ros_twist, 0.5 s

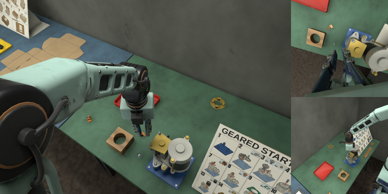R 411 110 1058, -1 0 -100, 56 -83 0, 19. Base. Camera 163 -159 1719, 45 42 -79, 58 -81 -10

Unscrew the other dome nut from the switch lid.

twist: {linear: {x: 0.031, y: -0.026, z: 0.000}, angular: {x: -0.01, y: -0.01, z: -1.85}}
gripper: {position: 0.019}
cmd_vel: {linear: {x: 0.000, y: 0.000}, angular: {z: 0.000}}
